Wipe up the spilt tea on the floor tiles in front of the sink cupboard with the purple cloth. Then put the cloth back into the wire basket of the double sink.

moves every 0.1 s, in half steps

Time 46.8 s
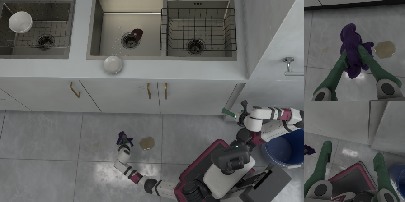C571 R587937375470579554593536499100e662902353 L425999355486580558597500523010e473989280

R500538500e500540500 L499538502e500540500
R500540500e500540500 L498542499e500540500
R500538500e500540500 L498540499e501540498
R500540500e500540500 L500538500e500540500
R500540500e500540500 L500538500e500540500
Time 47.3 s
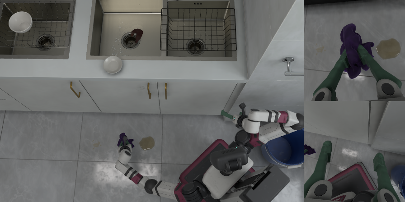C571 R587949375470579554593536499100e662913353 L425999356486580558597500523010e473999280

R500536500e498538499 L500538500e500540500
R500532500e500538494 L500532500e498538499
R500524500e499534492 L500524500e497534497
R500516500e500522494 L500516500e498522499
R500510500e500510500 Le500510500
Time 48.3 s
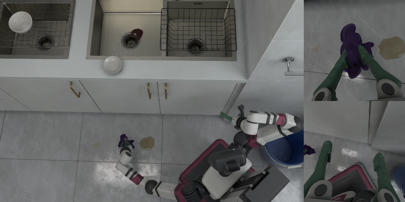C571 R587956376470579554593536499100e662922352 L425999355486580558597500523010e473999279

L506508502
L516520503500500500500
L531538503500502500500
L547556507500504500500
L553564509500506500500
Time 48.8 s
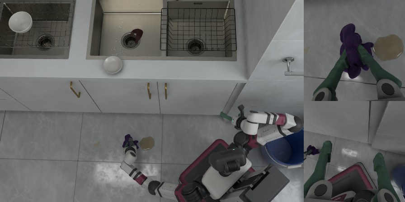C571 R587956376470579554593536499100e662922352 L433999357488580558598500520010e477999279

L553564509500506500500
L546560508501506498500
L536554505
L521546503500502500500
L510540501
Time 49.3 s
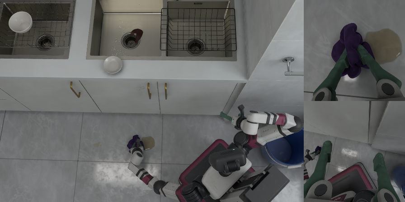C571 R587956376470579554593536499100e662922352 L443999359491580559599500515010e485999280

L503530500
L500520500500500500500
L502512501
hold
hold
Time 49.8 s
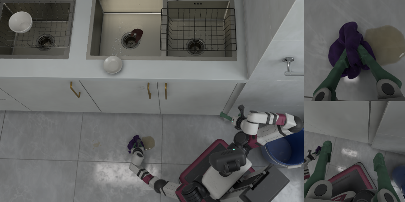C571 R587956375470579554593536499100e662922352 L443999359491580559599500515010e486999281

hold
hold
L506504484500502500500
L516506466500506500500
L531506452498512499500
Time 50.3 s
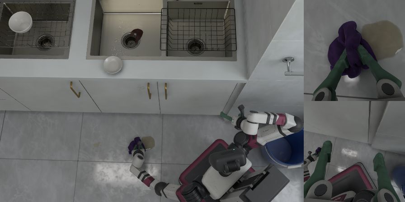C571 R587956375470579554593536499100e662922352 L445999356492580560599500513010e487999278

L546504444497520500500
L559506450498528499500
L570506465498534499500
L578504483497536497500
L581504501498538496500
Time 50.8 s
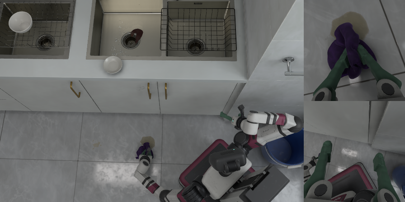C571 R587956376470579554593536499100e662922352 L463999346508581559599501485010e494999266

L577504521500538497500
L569504536500536497500
L555504553500530497500
L540502564501522498500
L522502572501512498500
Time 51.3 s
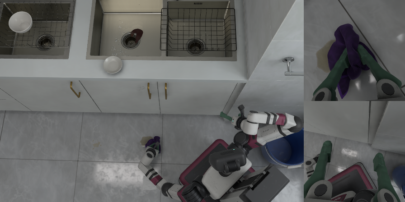C571 R587956375470579554593536499100e662922352 L477999357523580555592500461010e497999277

L504502575
L483502572502494501500
L462502565502486501500
L446500554502476501500
L435500539502470501500
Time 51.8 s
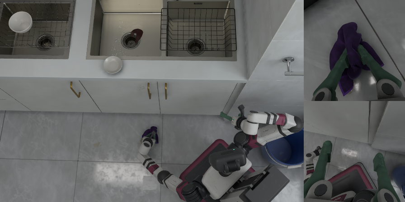C571 R587956375470579554593536499100e662922352 L468999376517579558596499472010e491999295

L428502519500466500500
R500500500 L424502503499462502500
L425502483500462503500
L432502465499466502500
L445502447499472502500
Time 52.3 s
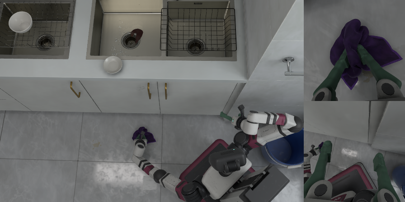C571 R587956376470579554593536499100e662922352 L449999372498580561600500504009e485999296

L460502436499478502500
L484502430498488499500
L505502427498498499500
L525504432498508499500
L544504440498518499500
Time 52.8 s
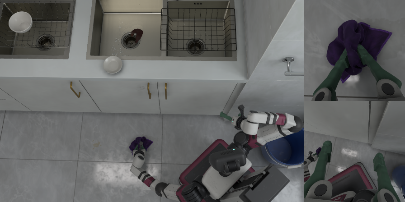C571 R587956376470579554593536499100e662923352 L448999354495580560600500507009e488999277

L561504455498526499500
L573502471498532499500
L579502494498538499500
L576502516500538497500
L565502538500534497500
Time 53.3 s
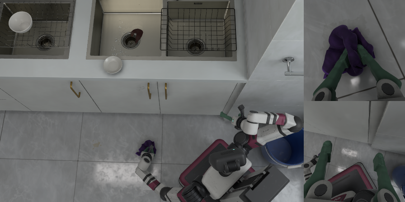C571 R587956375470579554593536499100e662923353 L467999351513581558597500477009e495999270

L551502554501528498500
L526500568
L499500571
L472500563502490501500
L450500549502478501500
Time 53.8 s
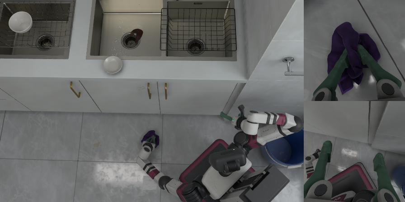C571 R587956375470579554593536499100e662923352 L468999369516580558597500474009e493999287

L434500522502470501500
L427500495502466501500
L442500466500470500500
L463500445499478502500
L498502438499496502500
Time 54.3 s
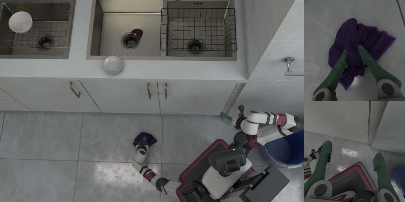C571 R587956376470579554593536499100e662923352 L454999364502580560600500497009e489999284

L531502445500512500500
L552502479498522499500
L556500512498528499500
L526486531
R500500500 L490466533501502498500
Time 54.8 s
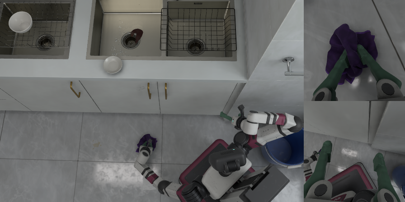C571 R587956376470579554593536499100e662923352 L463999360511580559598500481009e492999280

L470438519
L463420500500498500500
L448420490500490500500
L430432487500480500500
L417450483500472500500
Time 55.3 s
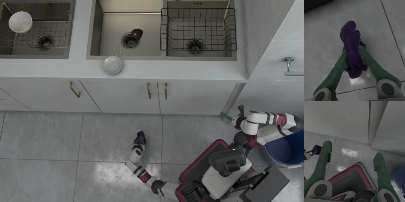C571 R587956376470579554593536499100e662922352 L448999360504580560600500493009e482999280

L408464481500466500500
L409472482500464500500
L415474482499464502500
L435482486499472502500
L458488493500482503500
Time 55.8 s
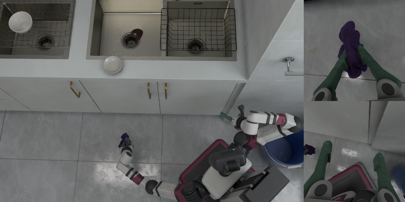C571 R587956376470579554593536499100e662922352 L426999356488580558598499521009e473999279

L481496497
L496498499
L500500500500498500500
hold
hold
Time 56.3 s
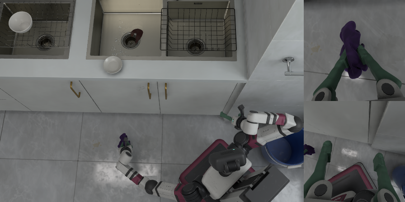C571 R587956376470579554593536499100e662922352 L425999356486580558597500523009e473999279

L500500500500498500500
hold
hold
hold
hold
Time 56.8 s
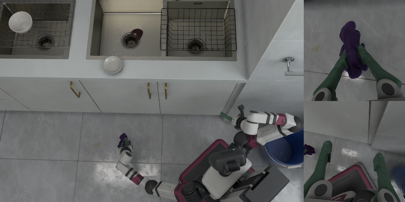C571 R587956376470579554593536499100e662922352 L425999356486580558597500524009e473999279

hold
hold
hold
hold
hold
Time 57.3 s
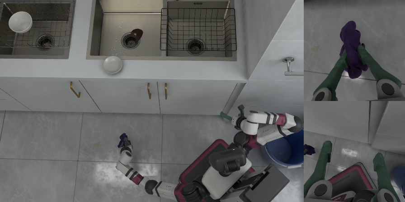C571 R587956376470579554593536499100e662922352 L425999356486580558597500524009e473999279

hold
hold
hold
hold
hold
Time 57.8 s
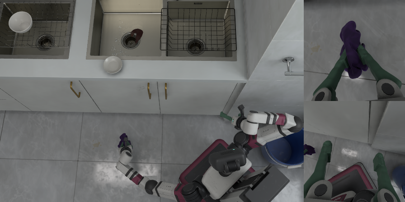C571 R587956376470579554593536499100e662922352 L425999356486580558597500524009e473999279

hold
hold
R500496500 L500496500
R500492500e500490500 L500490500e500490500
R500486500e500484503 L500484500e500482500
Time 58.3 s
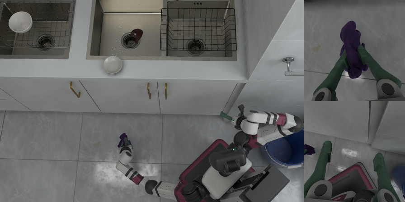C571 R587954376470579554593536499100e662922352 L425999356486580558597500524009e473999279

R500478500e500478503 L500478500e500476500
R500472500e500472500 L500474500e500472500
R501466498e500466500 L500466500e500466500
R500462500e500462500 L500460500e500460500
R500456500e500458497 L498456499e498458499
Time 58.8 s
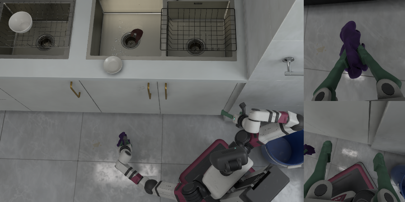C571 R587945376470579554593536499100e662913352 L425999356486580558597500524009e473999279

R500450500e500456494 L498450499e498456499
R500448500e500456494 L500446500e497456500
R500456500e500458497 L500454500e499458502
R500460500e500460500 L500460500e500458500
R500460500e500460500 L500460500e500460500
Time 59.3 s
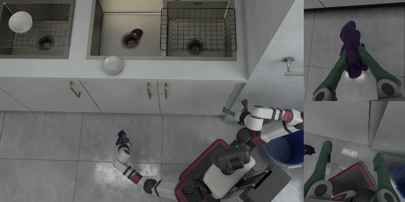C571 R587932376470579554593536499100e662901351 L425999356486580558597500524009e472989279

R500460500e500460500 L500460500e500460500
R500460500e500460500 L500460500e500460500
R500462500e500460500 L500462500e500460500
R500460500e500460500 L500460500e500460500
R500460500e502460501 L500460500e500460500
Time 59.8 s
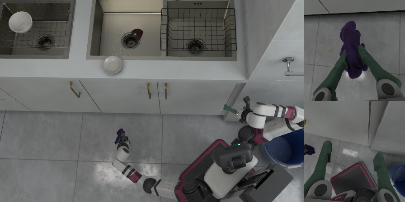C571 R587921376470579554593536499100e662890351 L425999356486580558597500524009e473977279

R500458500e500460500 L498458499e500458500
R500460500e500460500 L500460500e500460500
R501458498e501460498 L500458500e500460500
R500460500e500460500 L500458500e500460500
R500460500e500460500 L498460499e500460500
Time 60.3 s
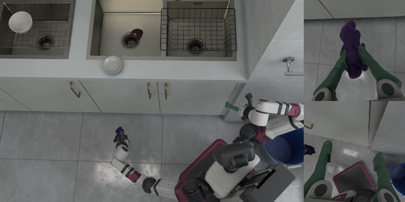C571 R587909376470579554593536499100e662878351 L425999356486580558597500524009e472966279

R500462500e500460500 L500462500e500460500
R500458500e500460500 L500458500e500458500
R500458500e500460500 L500458500e500458500
R500460500e502460501 L500460500e500460500
R500460500e500460500 L500458500e500460500
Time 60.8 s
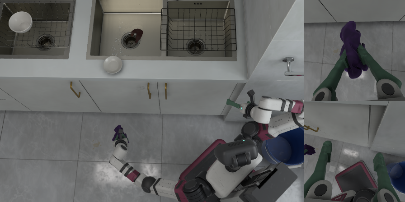C571 R587898376470579554593536499100e662867351 L425993356486580558597500524009e473955279

R500460500e500460500 L500460500e500460500
R500462500e502460501 L500462500e500460500
R500460500e500460500 L500460500e500460500
R500460500e500460500 L500460500e500460500
R501460498e500460500 L498458499e500458500
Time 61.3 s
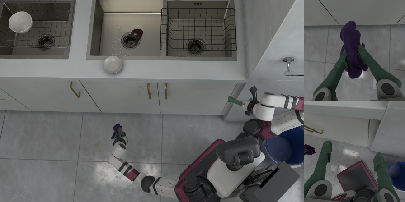C571 R587887376470579554593536499100e662856351 L425982356486580558597500524009e473943279

R500460500e500460500 L500458500e500458500
R500458500e500460500 L500458500e500458500
R500456500e500458500 L500458500e500458500
R500456500e500458500 L500456500e500458500
R500460500e500460500 L500458500e500458500
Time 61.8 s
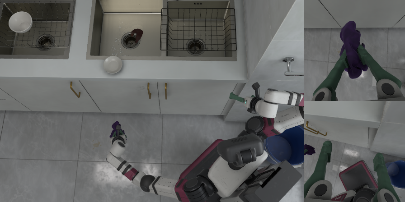C571 R587875376470579554593536499100e662844351 L425970356486580558597500524009e473932279

R500462500e500460500 L500460500e500460500
R500460500e500460500 L499460502e500460500
R500458500e500460500 L500460500e500460500
R500458500e500460500 L500460500e500460500
R501460498e500460500 L500460500e500460500
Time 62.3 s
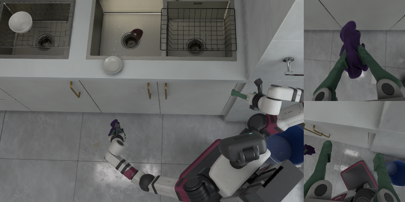C571 R587863376470579554593536499100e662832351 L425959356486580558597500524009e473920279

R501462498e500462503 L500462500e500460500
R500468500e500462506 L500466500e502462501
R500474500e501466508 L500474500e502466501
R500482500e500476506 L500482500e502476501
R500488500e500488500 L500486500e500488500
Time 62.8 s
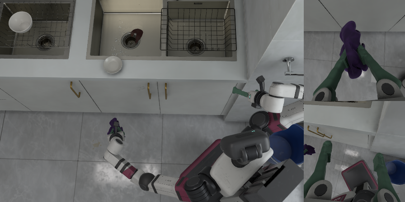C571 R587856375470579554593536499100e662823353 L425952356486580558597500524009e473911280

R500492500e500496497
hold
hold
hold
hold
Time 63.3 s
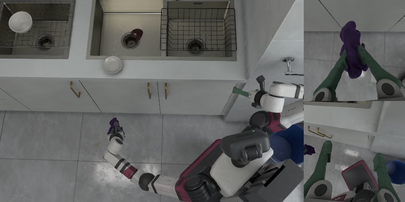C571 R587856375470579554593536499100e662823352 L425951356486580558597500524009e473910279

hold
hold
hold
hold
hold
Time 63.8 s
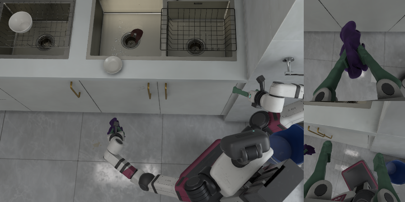C571 R587856375470579554593536499100e662822352 L425951356486580558597500524009e473910279

hold
hold
L505484504503500500500
L512466510506500500500
L524442518508502499500
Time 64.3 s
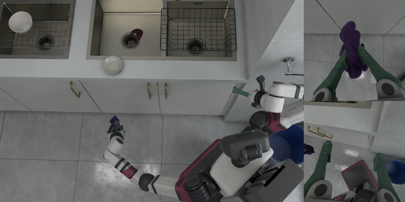C571 R587856375470579554593536499100e662822352 L427946357486579560597499523009e473910279

L533422526510504501500
L539410528513504500500
L543404529514506499500
L545404531514506499500
L543404532516506500500
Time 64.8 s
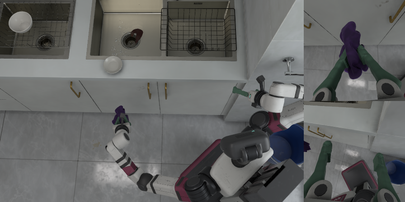C571 R587856375470579554593536499100e662822352 L437923365488571569598498519009e471908279

L545404531516504500500
L546404529516504500500
L546404529516506500500
L545406531516506500500
L546408532513504500500
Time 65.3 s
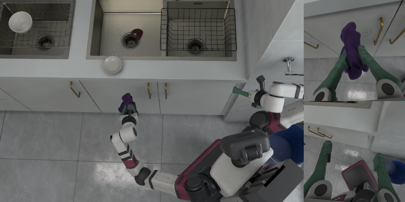C571 R587856375470579554593536499100e662822352 L451894374491559580599497513009e468901285

L548408533514504502500
L549408535516506500500
L551408536516506500500
R500500500 L553412540517506502500
L553414543517506502500
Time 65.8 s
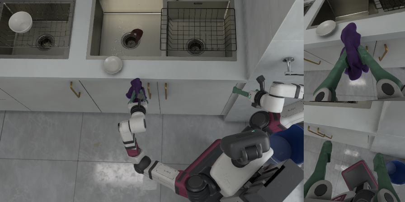C571 R587856375470579554593536499100e662822352 L465869384494547588600497508009e468891298

L555420550517506502500
L558428558518506500500
L559442567518506500500
L558454577517506502500
L560468584516506500500
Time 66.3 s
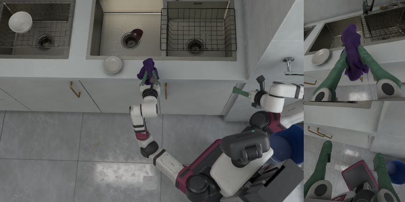C571 R587856375470579554593536499100e662822352 L481852403499533594600497503009e477883315

L560480586516504500500
L559488588517504502500
L559494588517504502500
L559498588516504500500
L560502586514504502500
